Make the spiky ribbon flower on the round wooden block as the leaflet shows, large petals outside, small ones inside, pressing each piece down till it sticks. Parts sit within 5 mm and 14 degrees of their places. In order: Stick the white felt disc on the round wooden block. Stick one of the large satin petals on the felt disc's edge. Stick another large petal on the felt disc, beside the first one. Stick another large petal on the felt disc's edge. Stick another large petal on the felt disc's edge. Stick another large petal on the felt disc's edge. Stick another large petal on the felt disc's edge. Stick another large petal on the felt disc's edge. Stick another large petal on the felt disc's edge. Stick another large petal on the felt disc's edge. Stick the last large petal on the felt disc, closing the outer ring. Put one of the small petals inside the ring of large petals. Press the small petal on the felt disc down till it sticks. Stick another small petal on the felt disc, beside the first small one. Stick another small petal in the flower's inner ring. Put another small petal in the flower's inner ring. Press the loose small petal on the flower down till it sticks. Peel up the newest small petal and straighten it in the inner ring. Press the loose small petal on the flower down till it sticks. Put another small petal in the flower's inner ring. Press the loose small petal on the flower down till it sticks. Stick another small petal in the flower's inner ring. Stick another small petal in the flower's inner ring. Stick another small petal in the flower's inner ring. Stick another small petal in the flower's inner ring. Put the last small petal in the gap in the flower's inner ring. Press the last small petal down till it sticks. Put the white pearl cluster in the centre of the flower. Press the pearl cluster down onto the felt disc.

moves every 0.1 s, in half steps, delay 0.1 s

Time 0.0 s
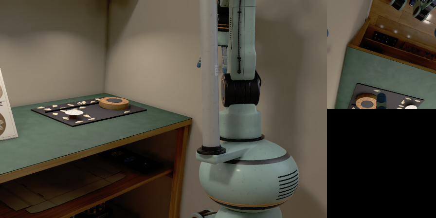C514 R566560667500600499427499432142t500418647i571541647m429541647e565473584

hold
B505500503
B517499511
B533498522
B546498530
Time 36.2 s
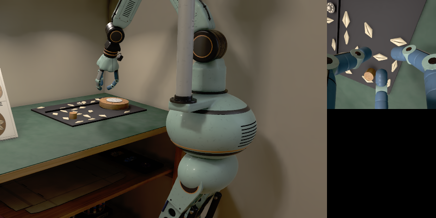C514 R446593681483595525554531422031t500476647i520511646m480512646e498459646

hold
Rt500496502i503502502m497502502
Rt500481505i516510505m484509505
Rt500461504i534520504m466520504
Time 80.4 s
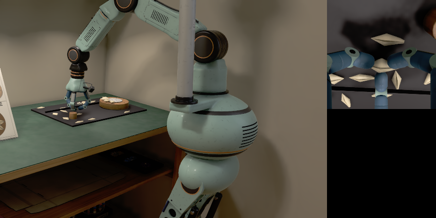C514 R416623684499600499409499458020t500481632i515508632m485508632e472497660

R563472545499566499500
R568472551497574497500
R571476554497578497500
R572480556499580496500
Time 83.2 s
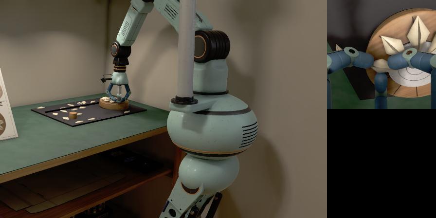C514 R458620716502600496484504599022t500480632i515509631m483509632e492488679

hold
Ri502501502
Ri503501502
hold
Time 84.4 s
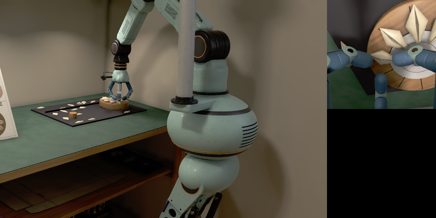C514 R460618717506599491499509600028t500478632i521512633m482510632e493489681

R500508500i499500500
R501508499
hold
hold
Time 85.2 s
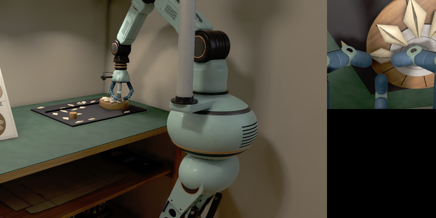C514 R460617717507599490500510600029t500478633i520511633m481511632e493489681

R456482512500482503500
R432488521503470503500
R410498527504460504500
R396504530504452504500
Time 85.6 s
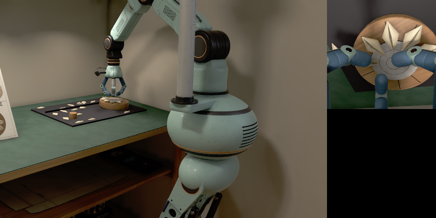C514 R446614722506600493479509597030t500477632i520512633m481511632e488494680

R392510531504450504500
R393514530506448506500
R405516527506450506500
R419514525506454503500
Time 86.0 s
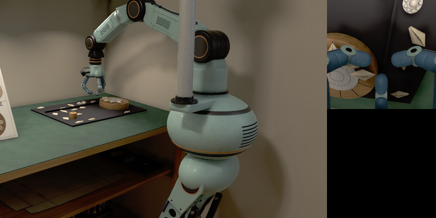C514 R423616728505600497444505582030t500477632i520512633m481511632e479514680

R443510518504462502500
R467506509503474503500
R487502504503486503500
R496502501
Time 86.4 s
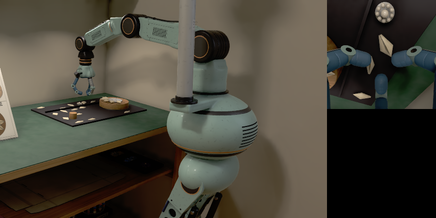C514 R415618731504600501427503569030t500477632i520512633m481511632e476526679

hold
hold
R497528497
R496554496500498500500
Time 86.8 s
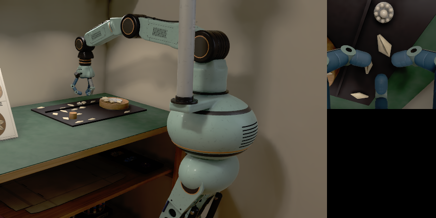C514 R415620731504600501427502569030t500477632i520512633m481511632e476528679

R496552496
R499530499
R500518500
R500512500
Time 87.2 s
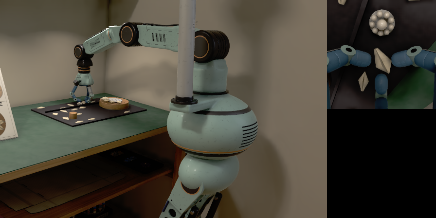C514 R414628730504600501427503568030t500477632i520512633m481511632e475535679

hold
R500506500
hold
Rt500500501
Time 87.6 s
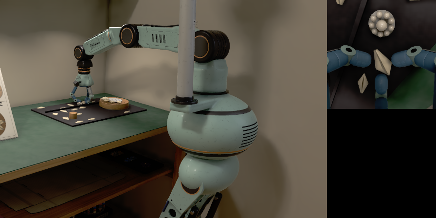C514 R414628730504600501427503568030t500477632i520512633m481511632e475536679

Rt500505501i496497500m504498501
hold
Rt500505500i495497500m504498500
Rt500505500i495497500m505497500
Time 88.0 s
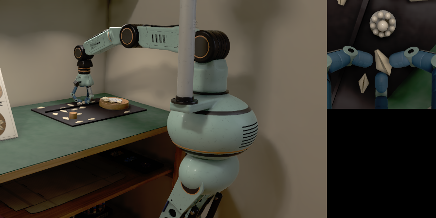C514 R414628730505600500427503568022t500480633i516509633m484509633e475536679

Ri498499500
Rt500501500i500500499m501500500
Rt500501498i496499498m504499497
Rt500502497i494498497m505499496
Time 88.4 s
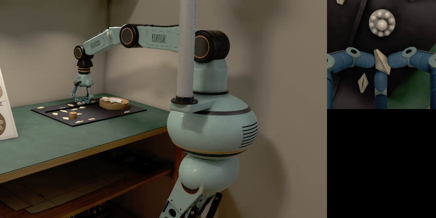C514 R414628730504600501427503568020t500482633i516508633m484508633e475536679

Rm505499497
Ri495498498
Rt500502499
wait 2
R500502500t500501499i497499499m503500499
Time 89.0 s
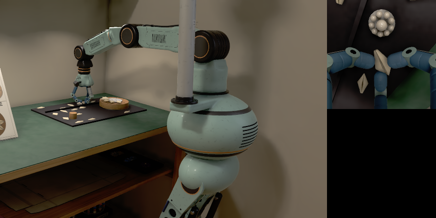C514 R414628730504600501427503568020t500482632i516508632m484508633e475536679

Rt500500499i499500500m501500500
Rt500498500i502501500m498501500
Rt500495500i504502500m496502500
Rt500494501i506504500m494504500
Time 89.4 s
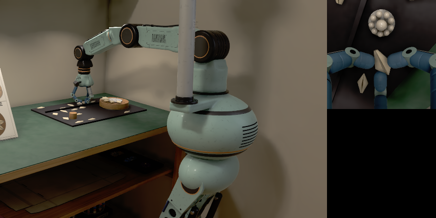C514 R414628730504600501427503568021t500481632i516508632m483508633e475536679

Rt500493501i504503500m496504500
hold
R500500500t500496501
R500494500
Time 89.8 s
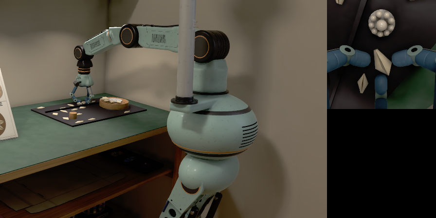C514 R414628730504600501427503568033t500475632i521511632m479512633e475536679

R499486499t500501501i499500500m501499499
R497480491t500503500m501499500
R492476480501504501500
R486474456500512503500
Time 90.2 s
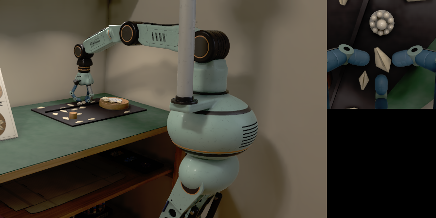C514 R414626730504600501427503568032t500475633i520512632m479512632e475532679

R478474430500518503500t500501500
R471478409500524503500
R464484393500530503500
R463488386500532506500
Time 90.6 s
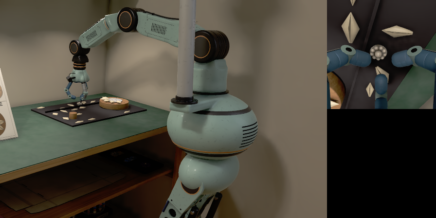C514 R408620713502600501438500579030t500477633i520512632m480511633e471515669

R463490386500532506500
R465492387498532504500
R465494387498534504500
R466496397498534504500
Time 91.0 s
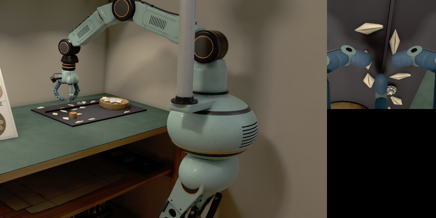C514 R400618688499600502460498591030t500477633i520512632m480511633e466506656

R471498412498530504500
R480498439498524504500
R487498463498518504500
R495500483497510503500
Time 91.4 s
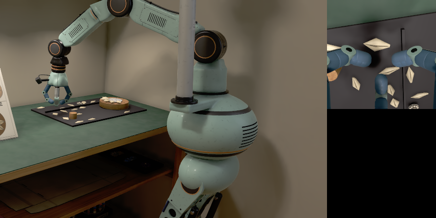C514 R395618672496600502478497598030t500477633i520512632m480511633e465504649

hold
hold
R500502503500500500500
hold
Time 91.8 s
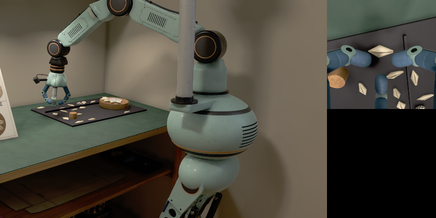C514 R394618670495600501483498598030t500477633i520512632m480511633e464503649

R501516499
R504542499500496500500
R503552500500494500500
R501538501
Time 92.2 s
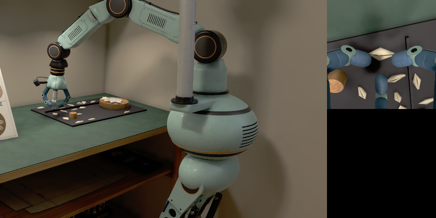C514 R395624670496600501481498598030t500477633i520512632m480511633e463508649

R500524500
R500516500
R499508499
R500504500
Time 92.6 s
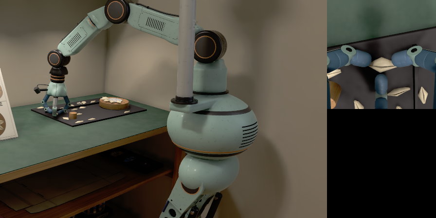C514 R395628670495600501480498598030t500477633i520512632m480511633e462511649

hold
Rm501501500
hold
Rt500505500i496498500m504498500
hold
Ri496498500m504498500
Rt500503500i496497500m504498500
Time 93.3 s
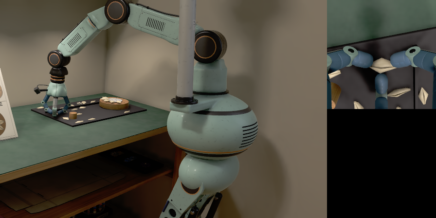C514 R395629670495600501480498598023t500481632i517510632m483510632e462511649

Rt500503500i496497500m504498500
Rt500499500i499500500m501500500
Rt500500499i497499498m503498498
Ri497499497
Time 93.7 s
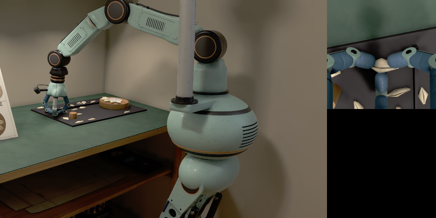C514 R395628670495600501480498598020t500482632i515508633m484509632e462511649

Rt500501499
hold
Ri498500499
hold
hold
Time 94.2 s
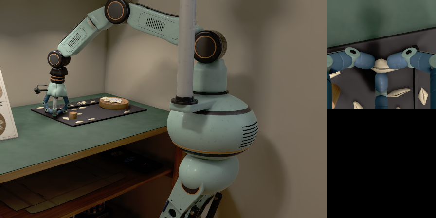C514 R395629670495600501480498598020t500482632i515508632m484509632e462511649

R500492500
R500482500
R508476506
R521474516500498500500
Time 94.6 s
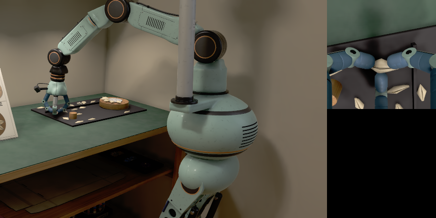C514 R396626670495600501480498598020t500482632i515508632m484509632e463508650

R543472534500492497500
R565470551500486497500
R586472567500480497500
R599474575499478496500
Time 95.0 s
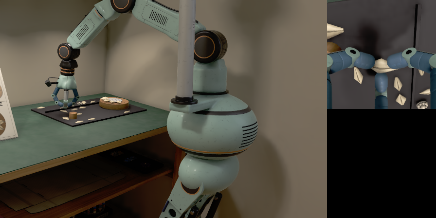C514 R409619681496600501470498595020t500482632i515508632m484509632e470497656

R601478578500476494500
R604482580500476494500
R604484580500476494500
R606486579500476494500
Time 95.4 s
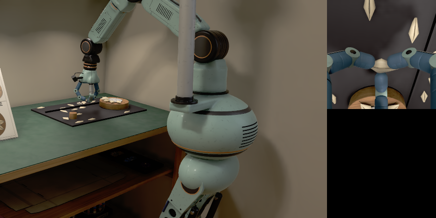C514 R429616696498600500456499590020t500482632i515508632m484509632e478490663

R603490579499474496500
R601492578499474496500
R594496573499474493500
R585500566499474493500
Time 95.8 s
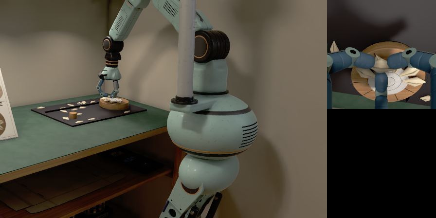C514 R454613714501600499437502578020t500482632i515508632m484509632e492484676

R561506547499478496500
R537510528500484497500
R515508513
R504502504501498499500
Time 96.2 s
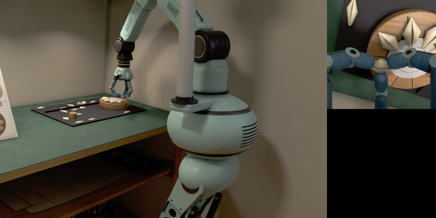C514 R463615721503600498428504570020t500482632i515508632m484509632e496485680

hold
hold
R499512499500502500500t500502499i497499499m503497498
R499522499500506500500
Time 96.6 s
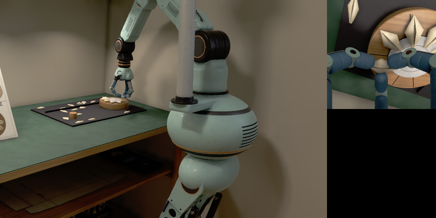C514 R463615721504600499429504570020t500482632i515508632m484509632e496485680

R499522499
R499516499
R500512500
R500508500t500501499i498499499m503498498
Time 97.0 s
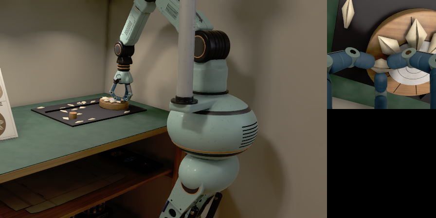C514 R463619721504600498430504571019t500482632i514508632m484508632e495488681

Rt500501500i499500500m501500500
Rt500499500i501501501m499501500
Rt500498500i502501501m498501500
Rm499501500
